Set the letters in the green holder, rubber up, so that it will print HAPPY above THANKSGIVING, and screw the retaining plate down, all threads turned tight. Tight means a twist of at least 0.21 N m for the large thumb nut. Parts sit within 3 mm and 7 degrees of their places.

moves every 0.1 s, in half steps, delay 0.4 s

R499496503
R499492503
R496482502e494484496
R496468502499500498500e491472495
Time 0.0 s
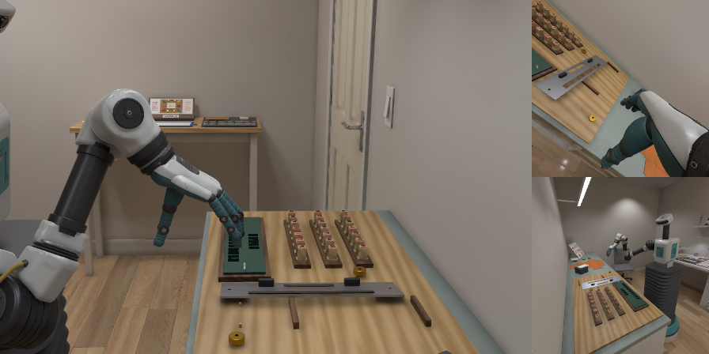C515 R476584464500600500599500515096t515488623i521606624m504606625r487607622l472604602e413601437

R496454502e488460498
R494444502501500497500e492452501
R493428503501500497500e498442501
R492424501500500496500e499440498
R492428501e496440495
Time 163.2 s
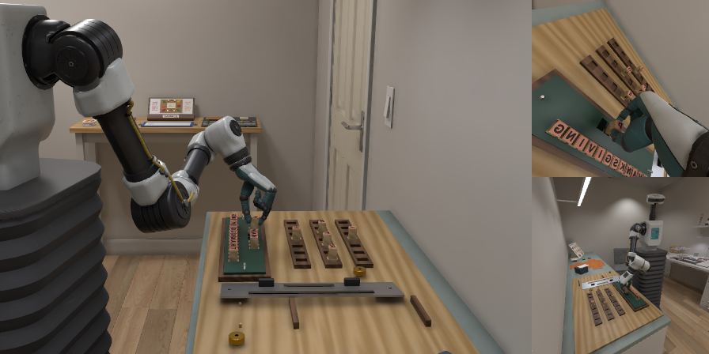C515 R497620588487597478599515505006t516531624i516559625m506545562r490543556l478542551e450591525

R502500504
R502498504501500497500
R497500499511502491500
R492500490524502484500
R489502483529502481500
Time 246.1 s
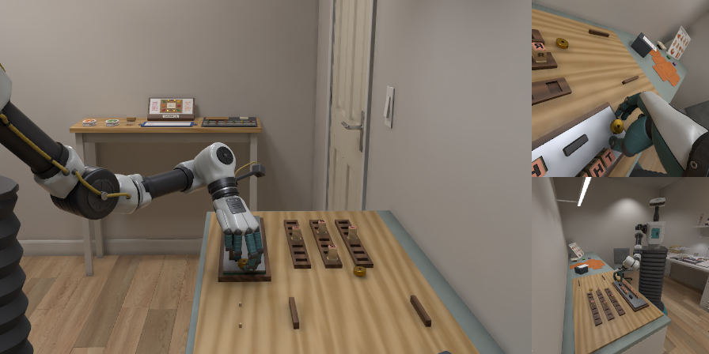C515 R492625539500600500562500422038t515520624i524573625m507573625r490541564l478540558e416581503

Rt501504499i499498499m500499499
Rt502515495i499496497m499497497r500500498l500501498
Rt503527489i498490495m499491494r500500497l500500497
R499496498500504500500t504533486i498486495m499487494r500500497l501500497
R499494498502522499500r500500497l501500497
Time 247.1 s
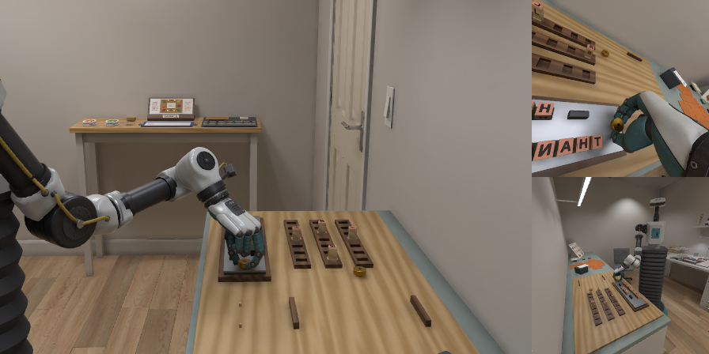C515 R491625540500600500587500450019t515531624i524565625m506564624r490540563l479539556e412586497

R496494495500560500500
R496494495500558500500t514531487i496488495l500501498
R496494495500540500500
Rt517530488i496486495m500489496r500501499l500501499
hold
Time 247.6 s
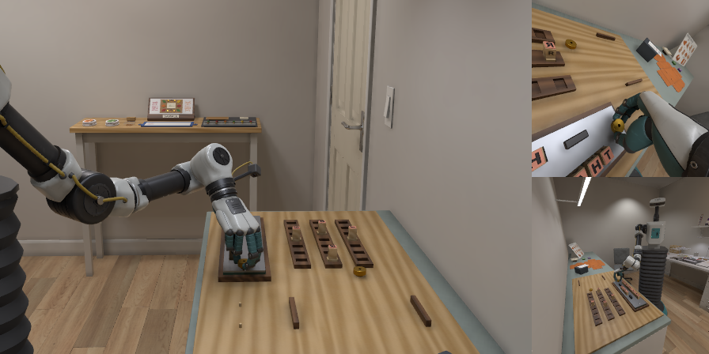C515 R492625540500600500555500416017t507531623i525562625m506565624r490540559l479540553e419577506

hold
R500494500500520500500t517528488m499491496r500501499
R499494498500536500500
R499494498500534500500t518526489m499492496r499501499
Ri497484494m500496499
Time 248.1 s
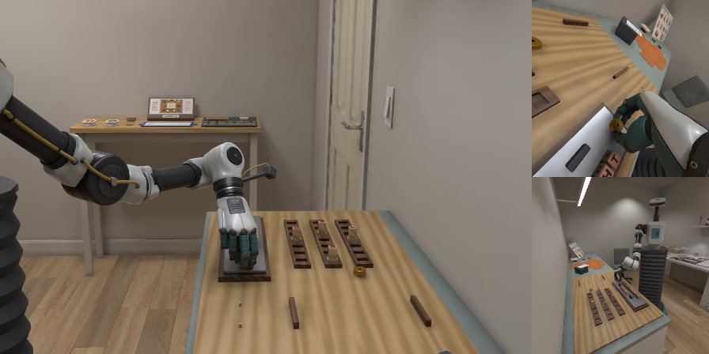C515 R491625539500600500531500405015t508532623i525564625m506562624r490542557l478541551e423571511

R504492500t517525490m500499500
hold
hold
Rt509512497i498491498m500499500
Rt500499500i500499500m500499500
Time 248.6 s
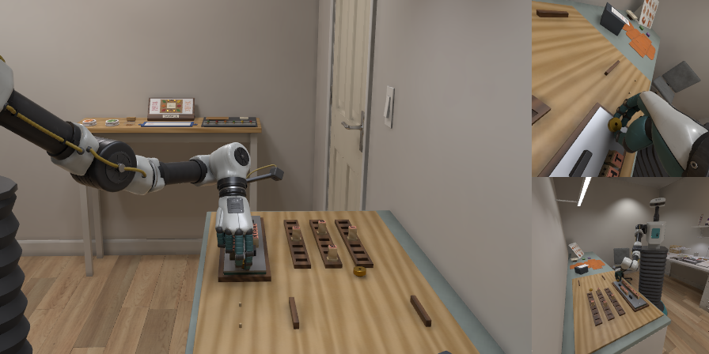C515 R491626539499600500513500401012t509533623i524564625m505557622r490543556l478541551e427566514

Rt500498500i500502500m500502500
Rt501497500i500504500m500504500
Rt504490500i500511500m500512501r500499502l500499501
Rt507488501i500508500m501515502r501497503l501497503
Rt508489501m501512502r500498506l501498505
Rt504496501m501505501r500499504
Rt501500501
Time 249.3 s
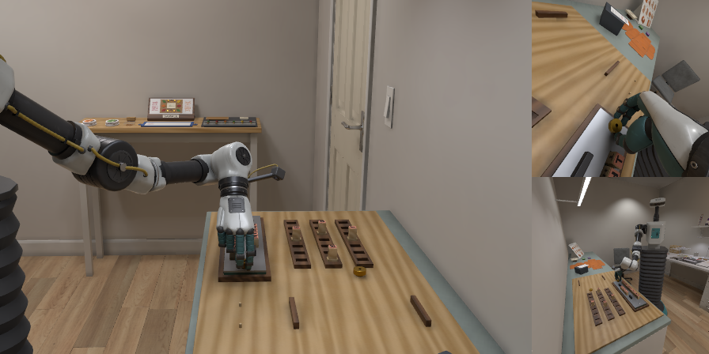C515 R491625539500600500513500401021t507529623i524568625m505561623r489543556l478541551e427565514

Rr500500502l500500502
R497496499500498500500
R497492499500494500500t500501500r500500502
R497488499500486500500r500500502l501500502
R496482500500478500500r500500502
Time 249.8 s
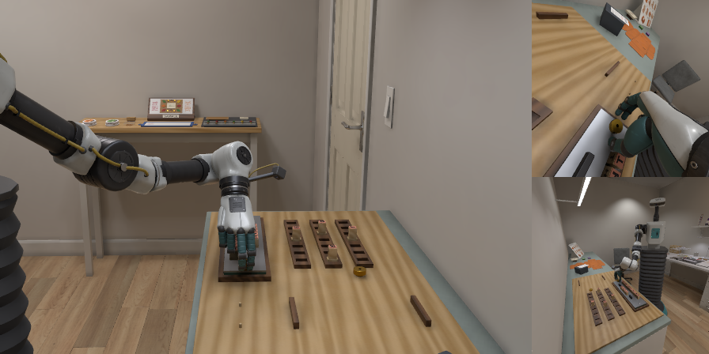C515 R492625539500600500513500401041t515518625i524575625m506575625r490540562l478539556e427565514

R496476500500470500500r500500502
R498472501500464500500l500500501
R497470499500460500500
R497468499499460498500
R504460500499462498500
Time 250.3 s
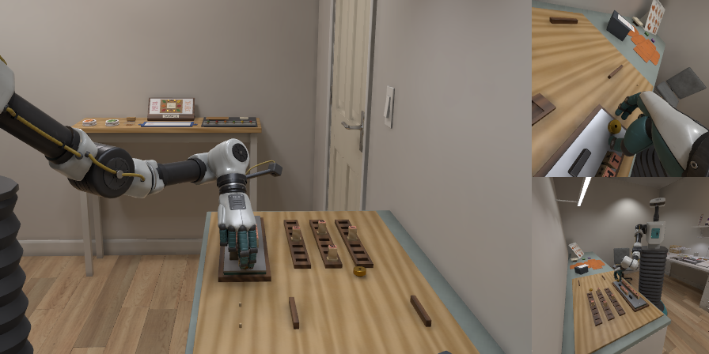C515 R492622539500600500526500404040t515519625i524575625m506575625r490540565l479539559e424570511

R522448502500464500500
R539438501500474500500
R550436501500486500500
R542450502
R522472502
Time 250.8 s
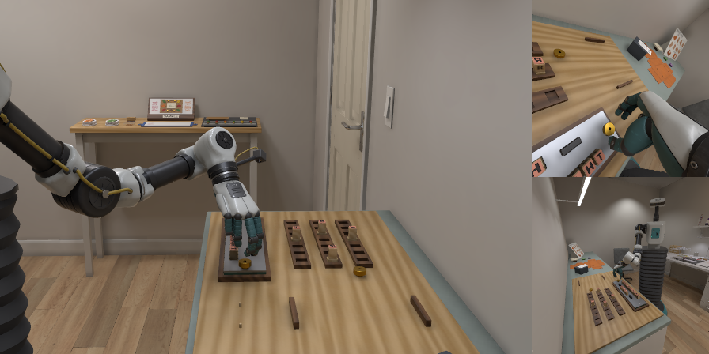C515 R493615540500600500553500415040t515519625i524575625m506575625r490540566l478539560e420576507

hold
hold
R497494499
B501500501
B505499508
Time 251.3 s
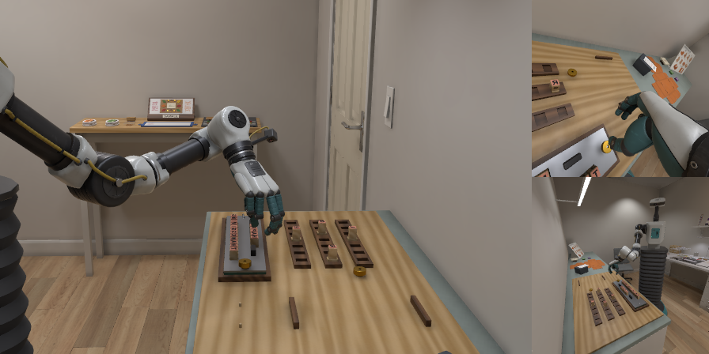C515 R502605540499600500561500421040t515519625i524575625m506575625r490540566l478539560e426571508

B514496521
B524494536
R503502507 B532492549
B538491558
B541490562
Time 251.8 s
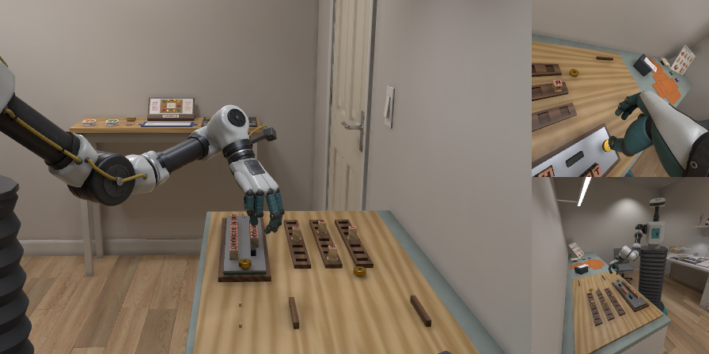C515 R501604545500600500563500422040t515519625i524575625m506575625r490540566l478539560e428571512

B540490560
B537491556
B532493549
B523495537
B513496521
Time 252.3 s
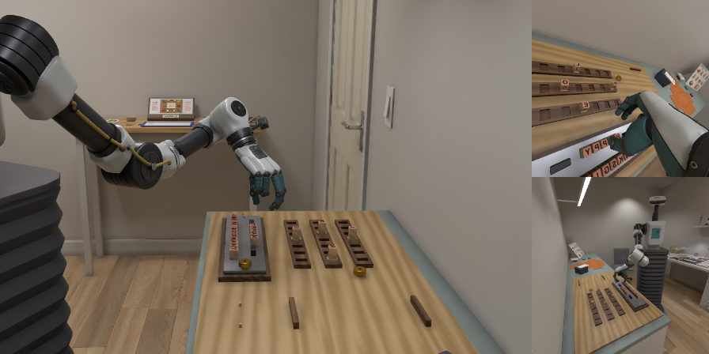C515 R503605590499600499578500437040t515519625i524575625m506575625r490540566l478539560e436571541

hold
hold
hold
hold
hold
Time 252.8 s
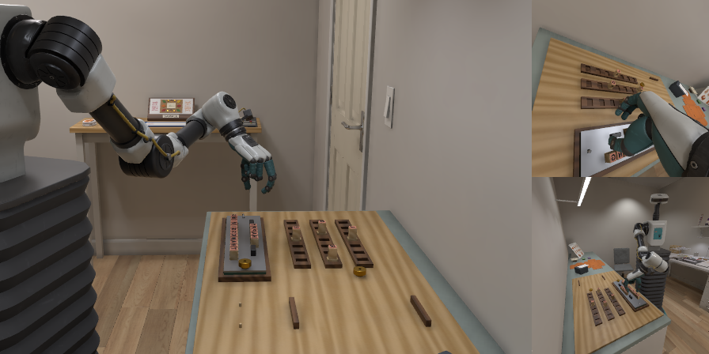C515 R497605614500600499584500446040t515519625i524575625m506575625r490540566l478539560e437572557

hold
hold
hold
hold
hold
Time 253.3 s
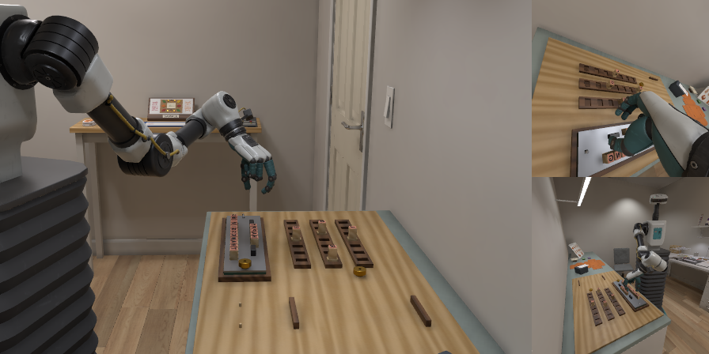C515 R498605613500600499584500446040t515519625i524575625m506575625r490540566l478539560e438571557

hold
R505498491500498500500
R515498479500494500500
R531502459500490500500
R542506444500486500500
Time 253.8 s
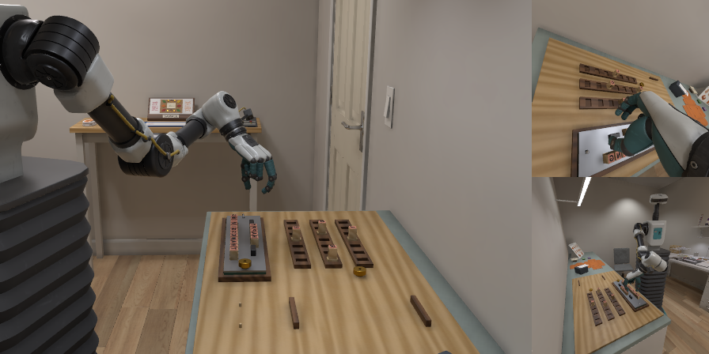C515 R498605613500600500584500446040t515519625i524575625m506575625r490540566l478539560e438571557

R556508427500482500500
R565508417500480500500
R570508408499478498500
R571508410501478497500
R569510411502478499500
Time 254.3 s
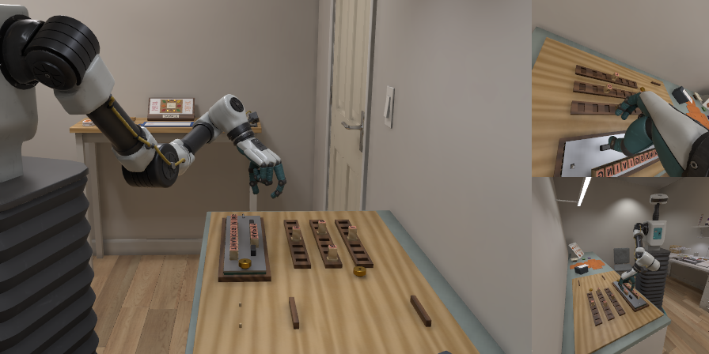C515 R506607603499600500589500454040t515519625i524575625m506575625r490540566l478539560e443578547

R569508411500478500500
R569510411500478500500
R571510410500478500500
R569510411500478500500
R569508411499478498500
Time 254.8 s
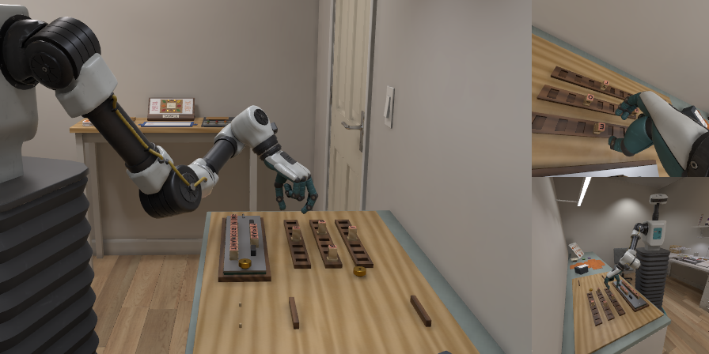C515 R524610581500600500596500471040t515519625i524575625m506575625r490540566l478539560e458583522

R571508410501478497500
R571508410502478499500
R569514415500478500500
R563520422500480500500
R544534445500486500500
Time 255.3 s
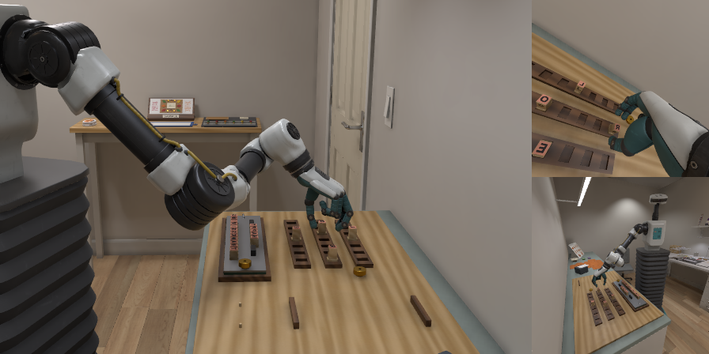C515 R541613559501600500599499490040t515519625i524575625m506575625r490540566l478539560e476571490

R523542471500492500500
R507540491
R499528498
hold
R498504501
